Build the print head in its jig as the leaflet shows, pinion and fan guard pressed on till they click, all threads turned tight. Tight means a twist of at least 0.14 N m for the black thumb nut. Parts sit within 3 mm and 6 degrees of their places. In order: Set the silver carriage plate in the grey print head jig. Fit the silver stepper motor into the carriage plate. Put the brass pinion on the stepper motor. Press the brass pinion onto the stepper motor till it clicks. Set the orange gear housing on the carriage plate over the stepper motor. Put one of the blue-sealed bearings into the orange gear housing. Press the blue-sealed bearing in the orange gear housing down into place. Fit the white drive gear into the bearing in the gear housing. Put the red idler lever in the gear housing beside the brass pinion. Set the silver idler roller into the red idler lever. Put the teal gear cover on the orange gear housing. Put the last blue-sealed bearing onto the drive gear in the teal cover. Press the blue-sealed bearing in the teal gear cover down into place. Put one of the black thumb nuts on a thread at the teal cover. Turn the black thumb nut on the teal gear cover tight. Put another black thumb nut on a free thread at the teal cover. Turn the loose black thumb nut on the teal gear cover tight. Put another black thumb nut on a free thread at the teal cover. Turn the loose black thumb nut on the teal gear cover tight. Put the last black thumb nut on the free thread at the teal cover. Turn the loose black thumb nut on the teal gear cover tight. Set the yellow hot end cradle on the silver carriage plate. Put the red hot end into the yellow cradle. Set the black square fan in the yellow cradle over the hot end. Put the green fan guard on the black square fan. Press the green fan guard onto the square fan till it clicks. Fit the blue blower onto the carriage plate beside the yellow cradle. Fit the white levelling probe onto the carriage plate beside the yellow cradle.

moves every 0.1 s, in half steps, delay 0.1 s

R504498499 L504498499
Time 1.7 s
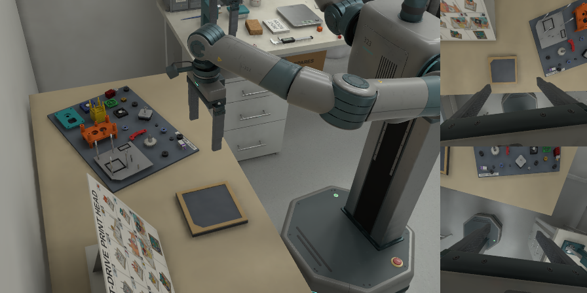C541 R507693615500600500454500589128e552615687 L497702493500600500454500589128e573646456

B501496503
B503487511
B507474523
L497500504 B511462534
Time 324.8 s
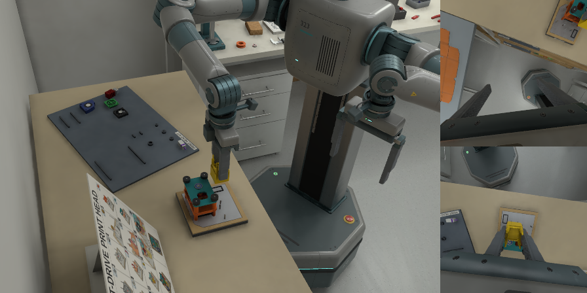C541 R508731485501600501534500406041e473648561 L593702465500600500425500567128e674654456

R502570501
R501572503
R501560503
R500542504
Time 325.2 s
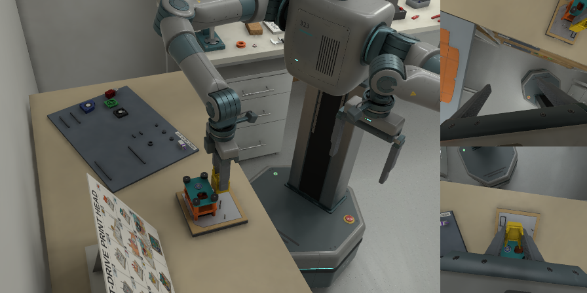C541 R509741484501600501534500406041e473654559 L593702465500600500425500567128e674654456

R501522503
hold
R499502502
hold
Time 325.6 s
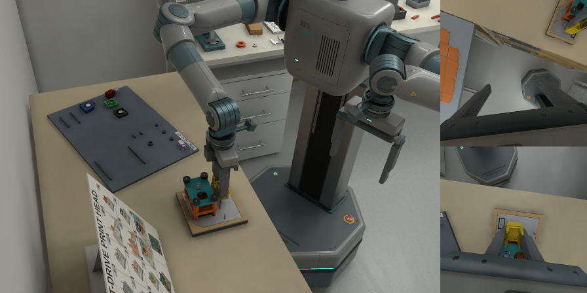C541 R509747484501600501534500406041e472657559 L593702465500600500425500567128e674654456

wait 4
R500498504
R499498506
hold
hold
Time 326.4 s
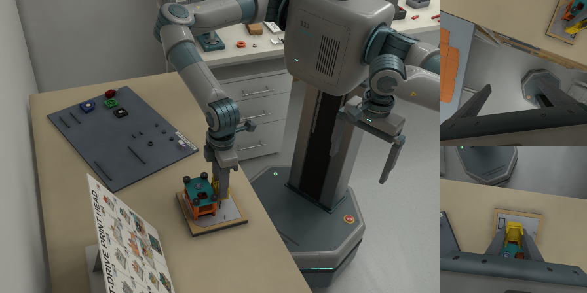C541 R509747485501600501534500406041e472658559 L593702465500600500425500567128e674654456

hold
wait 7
R501502503
R501506503
R501512503
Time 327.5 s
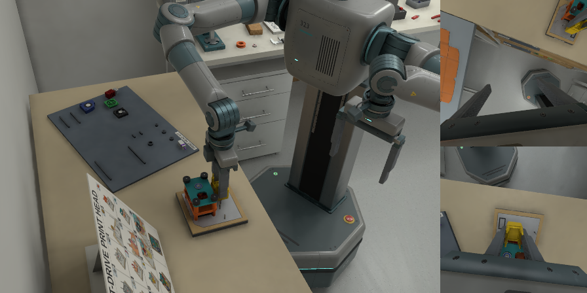C541 R509748485501600501534500406041e472658559 L593702465500600500425500567128e674654456

R499516502
R499516502
R501514503
R501512503
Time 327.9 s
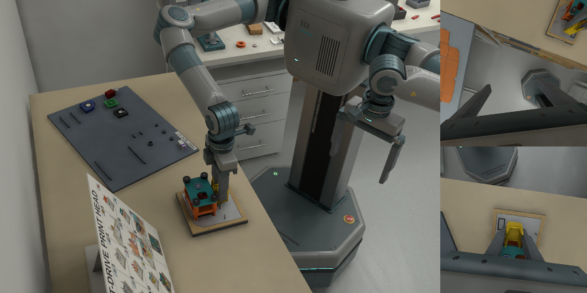C541 R508751485501600501534500406041e472659559 L593702465500600500425500567128e674654456

R501510503
R501508503
hold
hold
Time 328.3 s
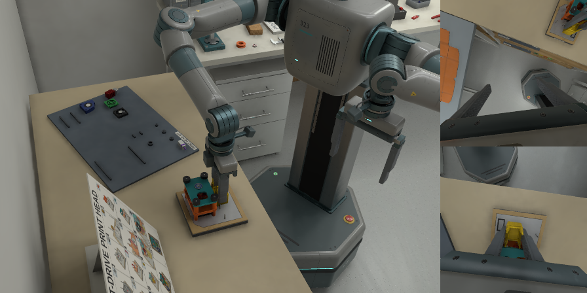C541 R508752485501600500534500406041e472661558 L593702465500600500425500567128e674654456

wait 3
R501502503501500498510
R501502503500500500507
hold
hold
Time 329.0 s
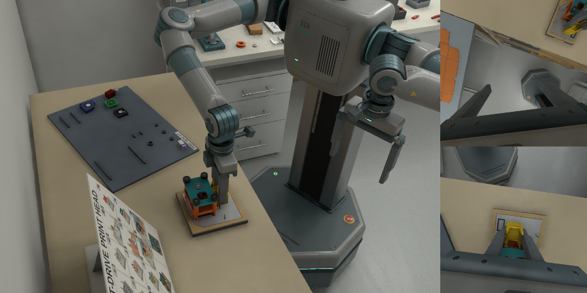C541 R508752485501600500534500406041e472661558 L593702465500600500425500567128e674654456

hold
hold
hold
hold
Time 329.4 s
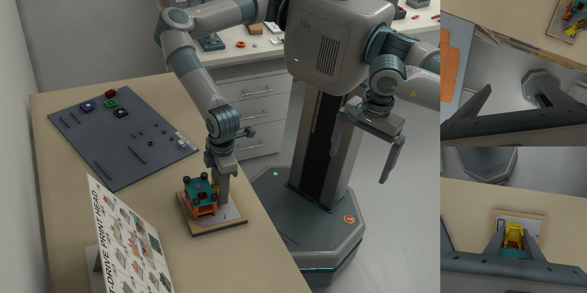C541 R509753485501600500534500406048e472661558 L593702465500600500425500567128e674654456

R500492504
R500480504
R501454503
R501424503
R501408503
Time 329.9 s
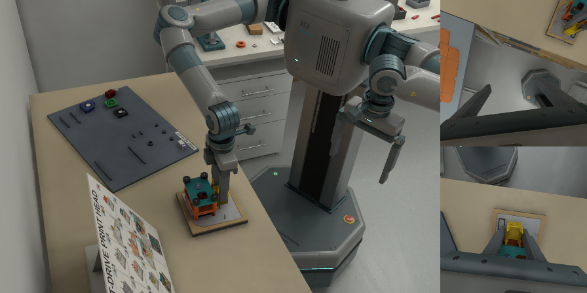C541 R509749485501600500534500406048e472659559 L593702465500600500425500567128e674654456

R498414503
R500438504
R495466508501498498500
R481486526501496498500
